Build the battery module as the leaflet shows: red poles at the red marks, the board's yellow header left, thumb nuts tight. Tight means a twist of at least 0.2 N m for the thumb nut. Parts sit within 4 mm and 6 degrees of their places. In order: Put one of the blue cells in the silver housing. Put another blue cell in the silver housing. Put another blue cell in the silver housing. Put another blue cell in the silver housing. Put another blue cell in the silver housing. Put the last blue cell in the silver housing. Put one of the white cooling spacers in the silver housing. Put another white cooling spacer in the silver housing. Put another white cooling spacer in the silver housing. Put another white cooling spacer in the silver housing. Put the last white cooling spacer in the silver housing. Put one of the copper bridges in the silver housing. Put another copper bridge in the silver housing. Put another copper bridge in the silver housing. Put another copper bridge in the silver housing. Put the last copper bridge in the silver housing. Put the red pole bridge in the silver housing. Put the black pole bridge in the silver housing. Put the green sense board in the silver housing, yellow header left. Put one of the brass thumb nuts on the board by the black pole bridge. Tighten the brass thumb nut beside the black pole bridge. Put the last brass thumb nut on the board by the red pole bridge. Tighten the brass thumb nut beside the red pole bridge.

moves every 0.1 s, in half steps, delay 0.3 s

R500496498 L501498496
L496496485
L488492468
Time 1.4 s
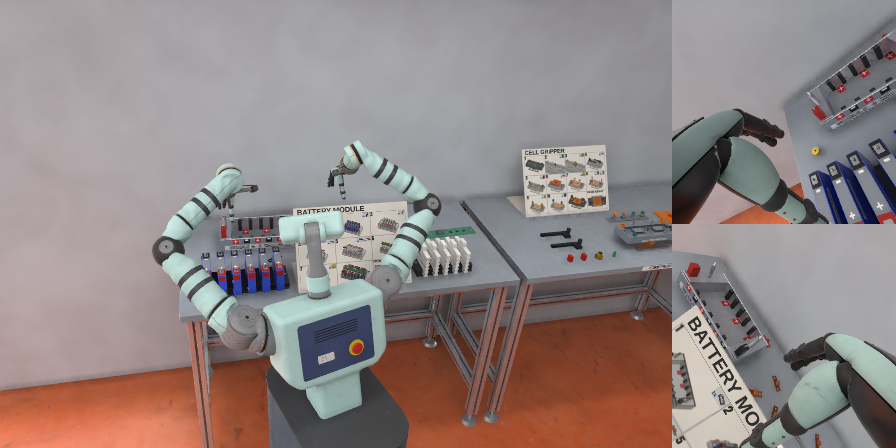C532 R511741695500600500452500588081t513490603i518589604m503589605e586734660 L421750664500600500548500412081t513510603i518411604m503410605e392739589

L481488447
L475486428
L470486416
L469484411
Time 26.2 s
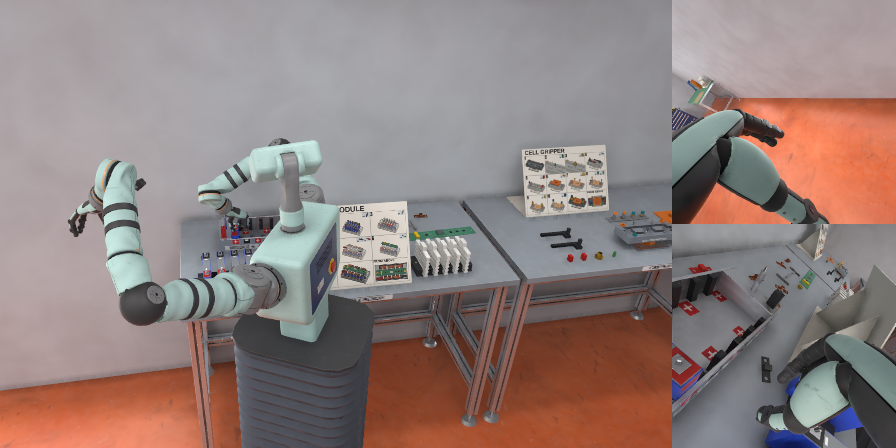C532 R425790698498600510598500522018t513518605i512560605m505537559e462714712 L367694540500600500596500471081t513510603i518411604m503410605e415692476

R535502423m500500502
R527508438494500498500
R520514452494500498500
R512520474494500498500
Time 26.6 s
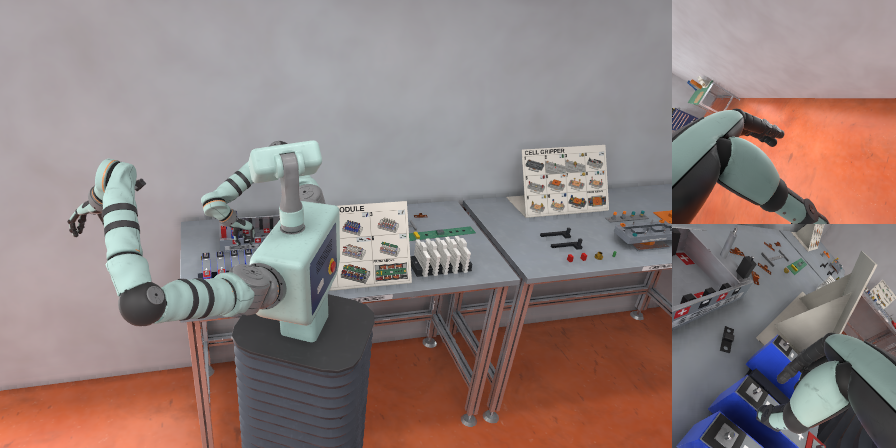C532 R433790678499600503597500522018t513518605i512560605m505537561e460717712 L367694539499600500596501471081t513510603i518411604m503410605e415692476

R507524492
R505516498
hold
hold
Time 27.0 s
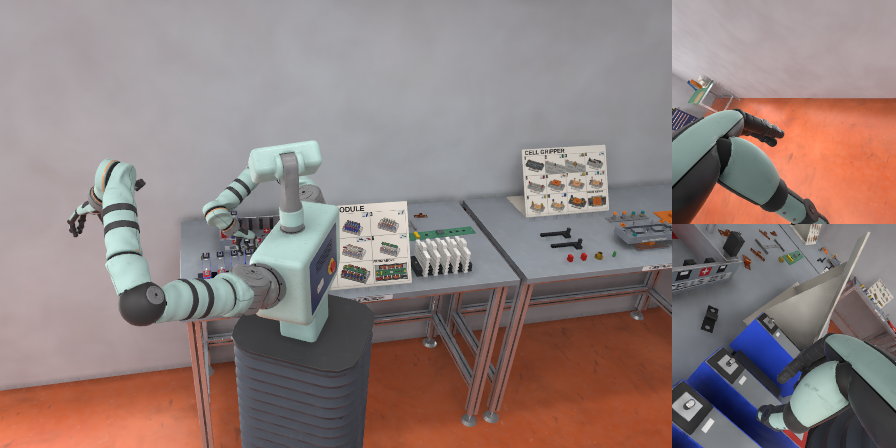C532 R435795671500600500597500522018t513518605i512560605m505537562e457722711 L367694539500600500596500471081t513510603i518411604m503410605e415692476

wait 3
R502498501
R503498503
hold
hold
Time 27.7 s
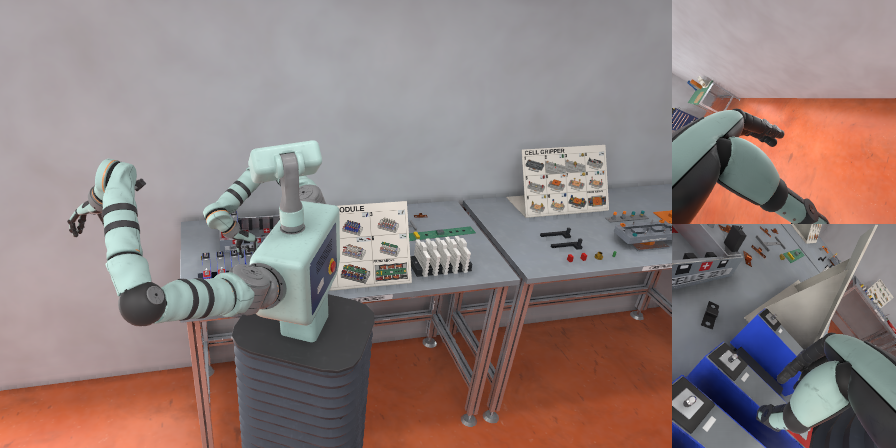C532 R435796671500600500597500522018t513518605i512560605m505537562e457722711 L367694539499600500596501471081t513510603i518411604m503410605e415692476

hold
R503506497t500498500i500502500
R506514496
R505518498
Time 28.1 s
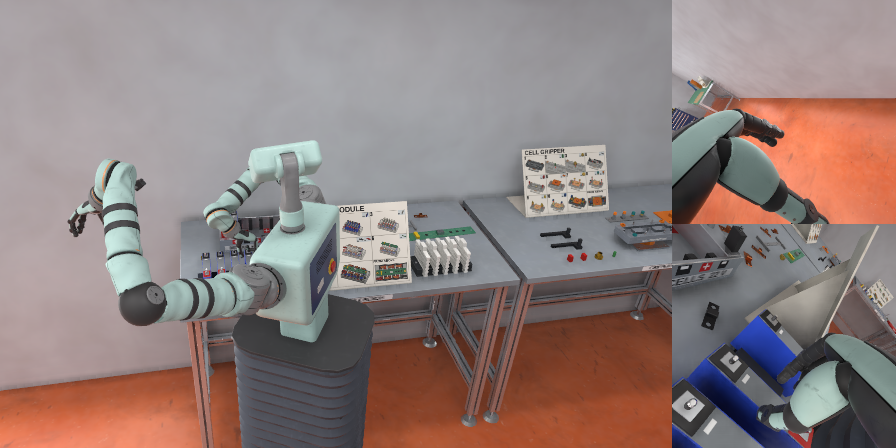C532 R435796672500600500597500522018t513518605i512560605m505537562e458722711 L367694539499600500596501471081t513510603i518411604m503410605e415692476

R504520500
R504520500
R503516499
R503508499
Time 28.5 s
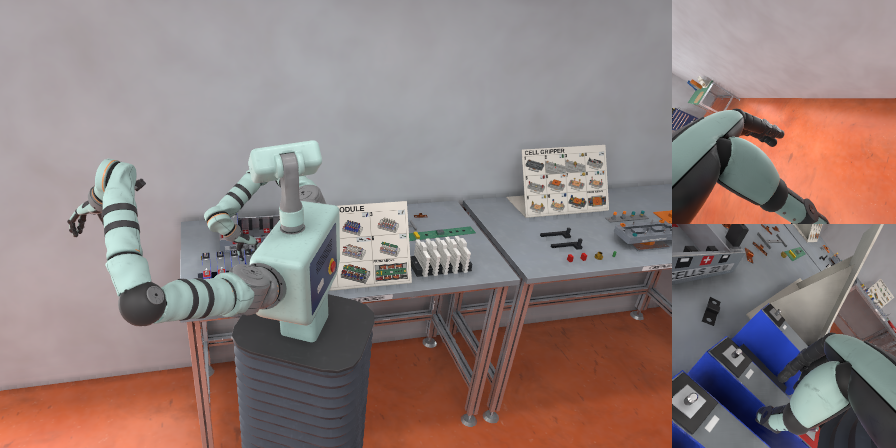C532 R436800671500600500597500522020t513517605i512562605m505537562e457725711 L367694539499600500596501471081t513510603i518411604m503410605e415692476

hold
R502498501
hold
Rt500504500i500497500
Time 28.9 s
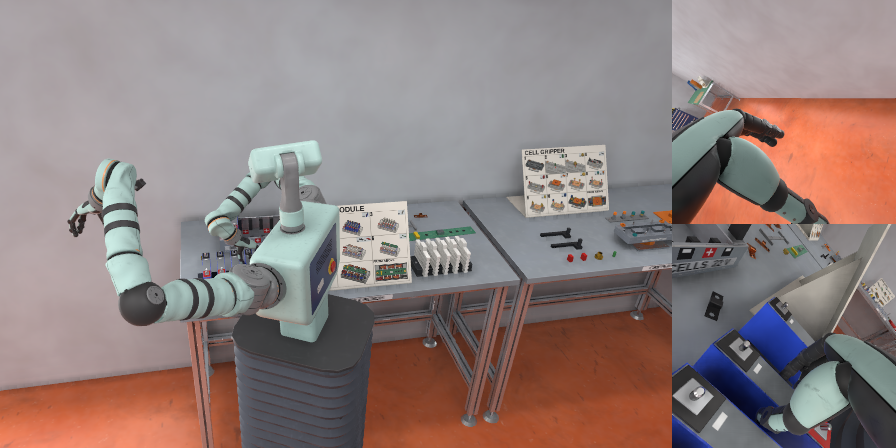C532 R436803671500600500597500522021t513517605i512562605m505537562e456726711 L367694539499600500596501471081t513510603i518411604m503410605e415692476

Rt500506500i500495500
Rt500506500
Rt500506500i500495500
Rt500501500i500499500
Rt500508498i501492498m500500499
Rt501515495i502485495m500500497
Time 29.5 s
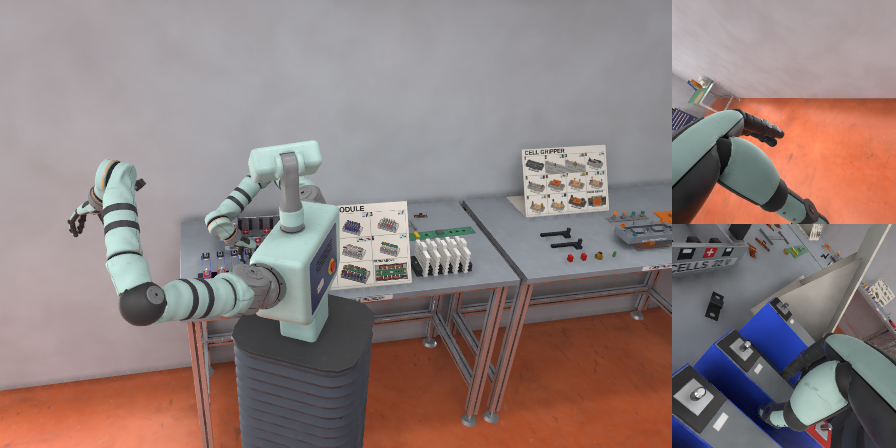C532 R436803671500600500597500522012t513522605i513557605m505537561e456726711 L367694539499600500596501471081t513510603i518411604m503410605e415692476

Rt502521493i503480493
Rt502520493m500500497
Rt502520493i503481494m500500497
hold
Rm500500497
hold
R503494499
R503482499m500500498
R503468499
R503450499500502500500
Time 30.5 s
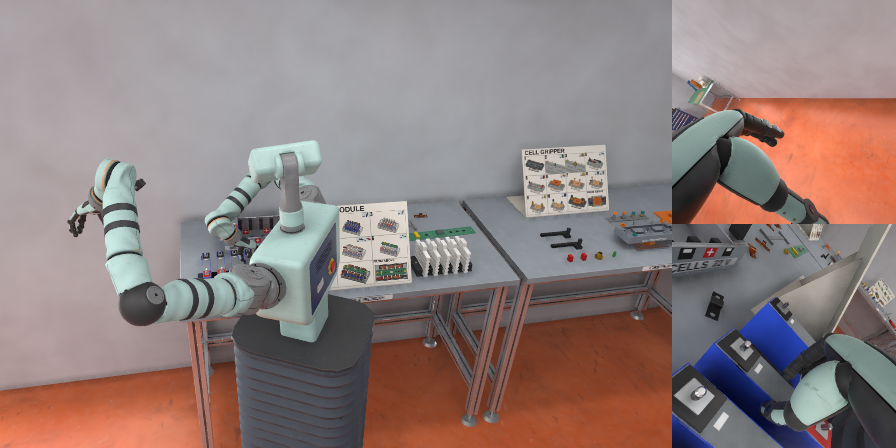C532 R436803671500600500597500522011t513523604i512557605m505537556e456726710 L367694539499600500596500471081t513510603i518411604m503410605e415692476

R502428501500506500500m500501498
R505414504500522500500
R507406511500542500500
R511408523500552500500
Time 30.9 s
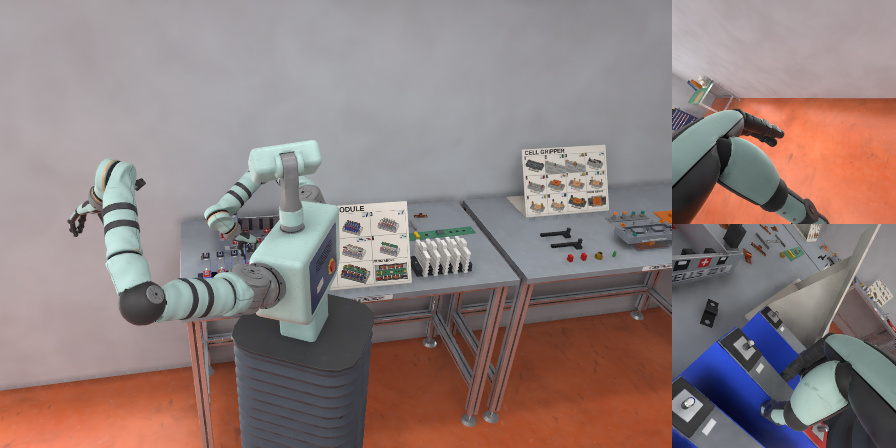C532 R436793671500600500598500520011t513523604i512557605m505537554e459721711 L367694540500600500596500471081t513510603i518411604m503410605e415692476

R514416533500556500500
R515426540501560498500
R518436543501560498500
R519444546500558500500
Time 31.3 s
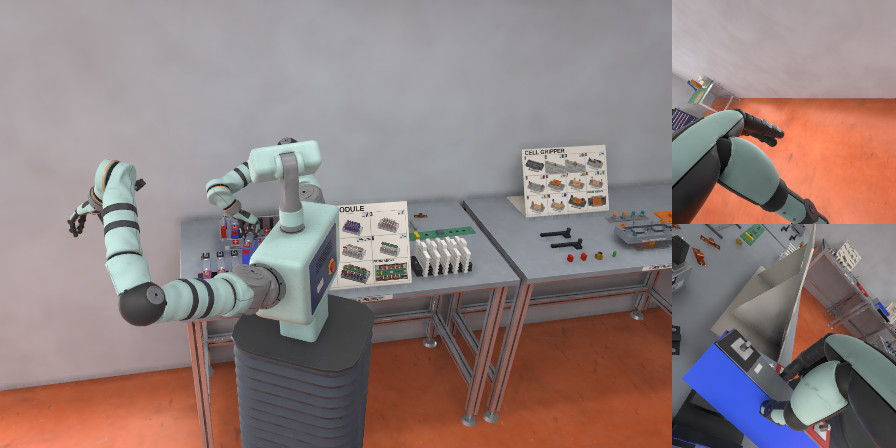C532 R438774676499600500599501483012t513523604i512557605m505538553e473712715 L367694539500600500596500471081t513510603i518411604m503410605e415692476

R519450546500558500500
R519456546501558498500
R519460546501558498500
R519464547500558500500
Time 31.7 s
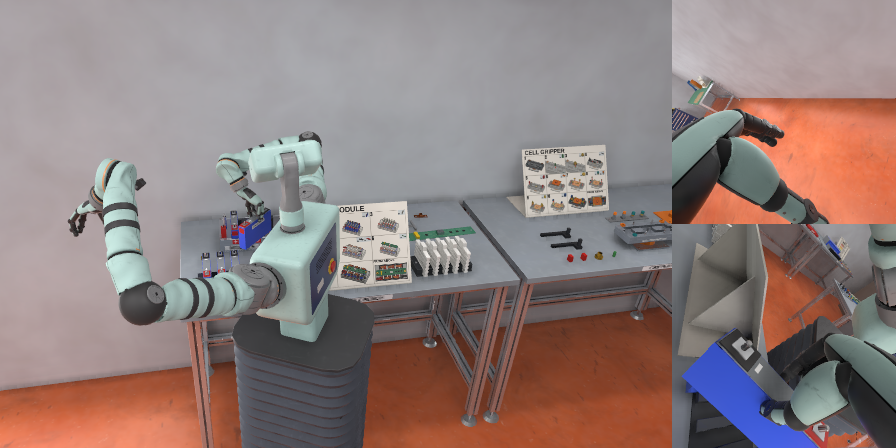C532 R442763687499600500581500441012t513523604i512557605m505538553e490707716 L367694540500600500596500471081t513510603i518411604m503410605e415692476

R521466548500560500500
R520470550502560501500
R520476550503558499500
R522486551501558498500
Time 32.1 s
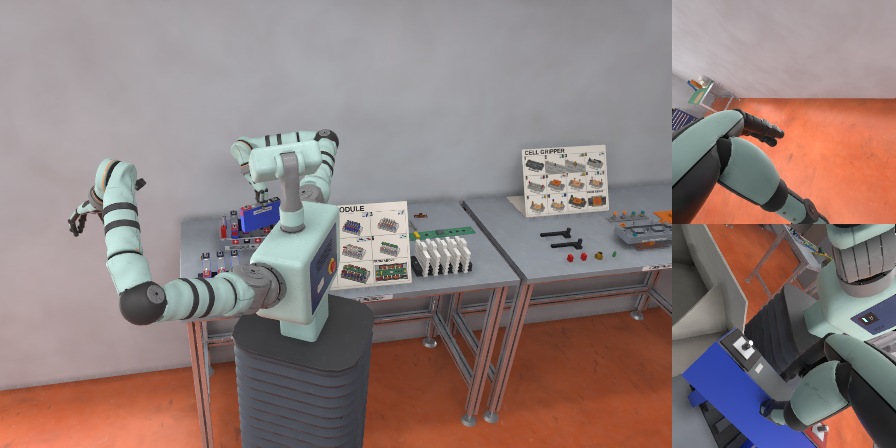C532 R446756698500600499546499411012t513523604i512557605m505538553e504704713 L367694540500600500596500471081t513510603i518411604m503410605e415692476

R521492553500558500500
R521500553502558501500
R522510551502558501500
R521518548500558500500
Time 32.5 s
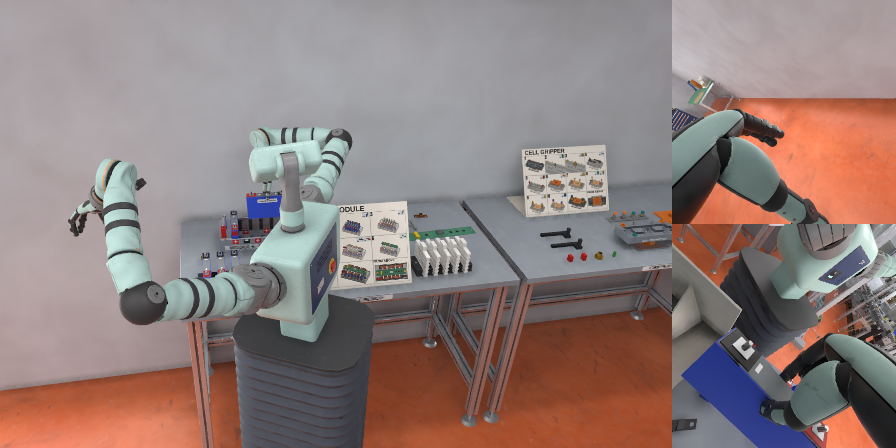C532 R450754710500600499502499400012t513523604i512557605m505538553e514701710 L367694540499600500596500471081t513510603i518411604m503410605e415692476

R519522546500558500500
R520528544502558501500
R518534543502560501500e526504488
R518538543502560501500
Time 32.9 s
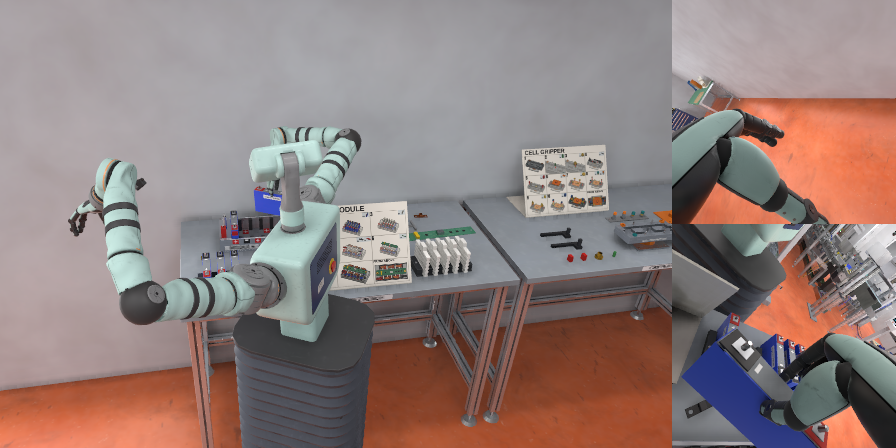C532 R455760722500600499457499410012t513523604i512557605m505538553e521700706 L367694540499600500596500471081t513510603i518411604m503410605e415692476

R519542546502558501500
R521544548502558501500
R522546551502556501500
R521544548502548501500t501519494i504480493
